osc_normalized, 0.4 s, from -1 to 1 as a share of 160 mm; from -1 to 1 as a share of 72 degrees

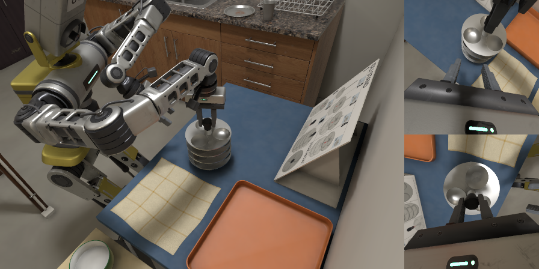R 493 -100 1012, 0 0 -100, -100 5 0, 30. L 365 -73 1012, 66 3 -75, 3 -100 -1, 48. Base. Camera 578 -714 1569, -12 70 -70, 99 10 -7

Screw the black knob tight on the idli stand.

[-0.001, 0.001, -0.005, 0.001, -0.003, -0.716, 1.00, 0.000, 0.000, 0.000, 0.000, 0.000, 0.000, 0.13, 0.000, 0.000, 0.000]
